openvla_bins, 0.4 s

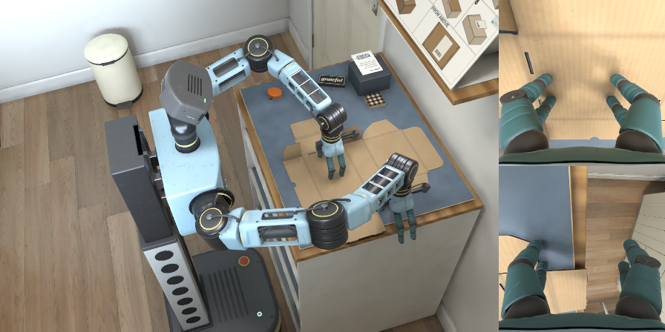R 436 162 1589, 13 71 69, 26 65 -72, 112, tips 19 -63 132, 19 66 131, -19 66 131, -19 -63 132. L 264 -7 1750, 10 61 78, 27 74 -62, 80, tips 19 47 131, 19 -48 131, -19 -48 130, -19 47 131. Base. Camera 1422, -10 -61 -78

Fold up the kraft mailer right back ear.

128 123 123 128 128 128 255 128 127 127 128 128 128 128 128 128 128 126 127 128 128 128 128 128 128 184 128 128 128 128 128 128 128 128 128 128 129 128 128 128 128
